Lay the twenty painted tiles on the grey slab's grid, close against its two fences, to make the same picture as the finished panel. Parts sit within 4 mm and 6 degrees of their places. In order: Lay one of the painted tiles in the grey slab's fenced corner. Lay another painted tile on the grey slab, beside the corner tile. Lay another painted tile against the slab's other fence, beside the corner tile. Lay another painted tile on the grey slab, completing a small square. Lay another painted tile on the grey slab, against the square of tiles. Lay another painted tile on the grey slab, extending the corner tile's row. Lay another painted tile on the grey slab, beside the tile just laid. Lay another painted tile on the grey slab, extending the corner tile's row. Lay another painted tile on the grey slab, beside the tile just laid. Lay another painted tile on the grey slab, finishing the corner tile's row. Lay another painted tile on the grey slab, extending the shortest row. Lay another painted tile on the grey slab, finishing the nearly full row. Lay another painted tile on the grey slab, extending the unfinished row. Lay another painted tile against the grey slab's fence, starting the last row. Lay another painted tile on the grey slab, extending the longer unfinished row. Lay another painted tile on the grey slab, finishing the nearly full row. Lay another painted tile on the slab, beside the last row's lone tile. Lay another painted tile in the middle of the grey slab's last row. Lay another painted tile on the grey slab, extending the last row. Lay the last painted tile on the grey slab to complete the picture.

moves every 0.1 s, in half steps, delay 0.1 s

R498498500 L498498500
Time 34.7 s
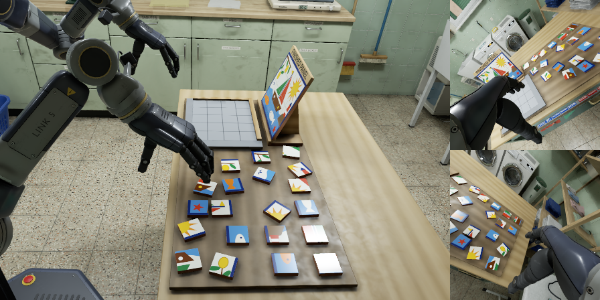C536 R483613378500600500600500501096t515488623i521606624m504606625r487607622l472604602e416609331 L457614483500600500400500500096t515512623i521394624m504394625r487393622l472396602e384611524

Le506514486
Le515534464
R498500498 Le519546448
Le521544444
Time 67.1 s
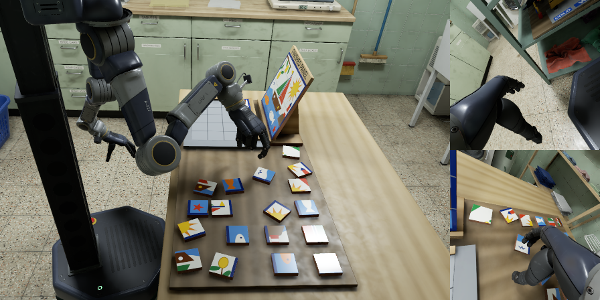C536 R528666463500600501575500434064t515507625i524586625m506586626r490541566l479539560e463642422 L394765580500600500407500463096t515512623i521394624m504394625r487393622l472396602e400657537

R486500371498542499500e443504470
R484498372498544499500e448502474
R481498373498544499500e453500478
R479498372500544500500e456498482
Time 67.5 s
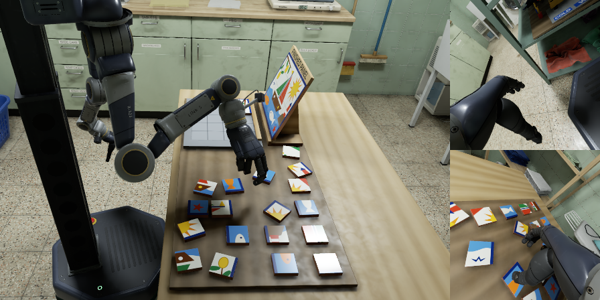C536 R525666435501600500550500414064t515507625i524586625m506586626r490541566l479539560e451643416 L394765580500600500407500463096t515512623i521394624m504394625r487393622l472396602e400657537

R475498373500544500500e463496485
R472498374497546501500e469494485
R469498375497548501500e477492486
R467498376500548500500e482490486
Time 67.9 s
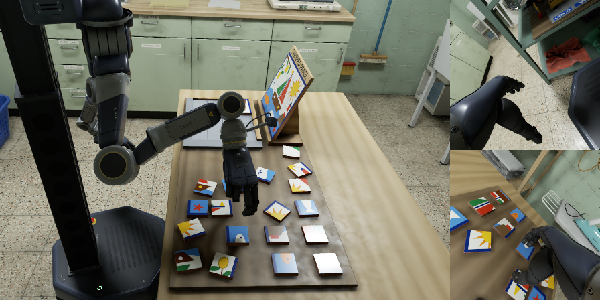C536 R519666407500600500518500402064t515507625i524586625m506586626r490541566l479539560e444642413 L394765580500600500407500463096t515512623i521394624m504394625r487393622l472396602e400657537

R464500382500546500500e486490486
R465504390498544499500e491488485
R468510409498538499500
R473516430498530499500
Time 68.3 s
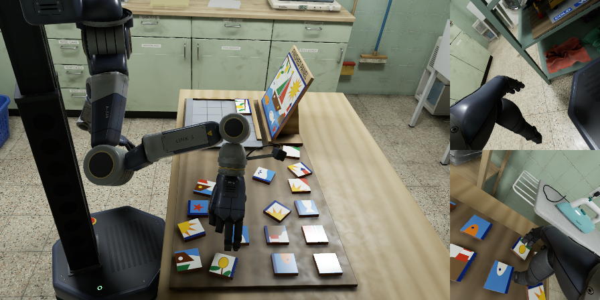C536 R512667383500600501485501401064t515507625i524586625m506586626r490541566l479539560e441640410 L394765580500600500407500463096t515512623i521394624m504394625r487393622l472396602e400657537

R482520456498520499500
R488520476500512500500
R493512491499506502500
hold
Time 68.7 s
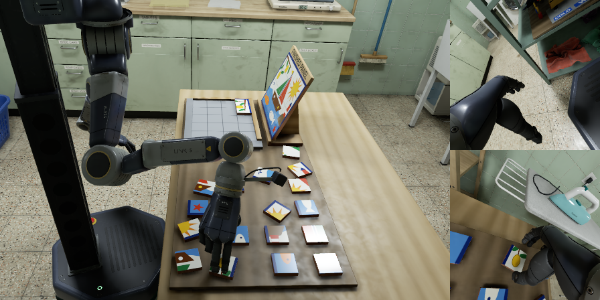C536 R509672376500600500474500403064t515507625i524586625m506586626r490541566l479539560e441640411 L394765580500600500407500463096t515512623i521394624m504394625r487393622l472396602e400657537

hold
hold
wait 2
R498498504
hold
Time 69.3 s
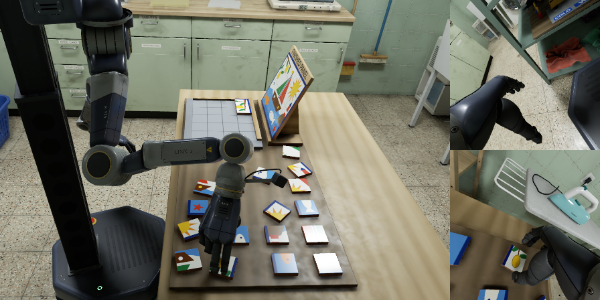C536 R510671376500600500474500403064t515507625i524586625m506586626r490541566l479539560e441640411 L394765580500600500407500463096t515512623i521394624m504394625r487393622l472396602e400657537

R498498504
hold
hold
R497512501
R497526501
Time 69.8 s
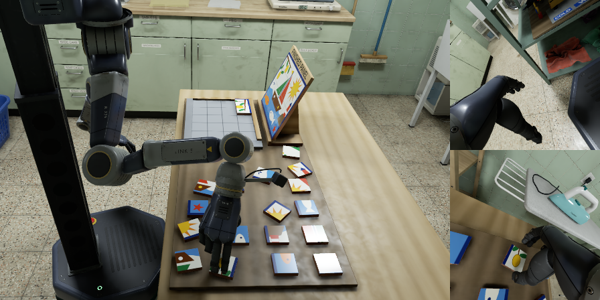C536 R510673377500600500474500403064t515507625i524586625m506586626r490541566l479539560e441640411 L394765580500600500407500463096t515512623i521394624m504394625r487393622l472396602e400657537

R497532501
R497528501t500504500i500496500m500496500
R499518502i500495500m500495500
R500510500t500504500m500495500e496500498
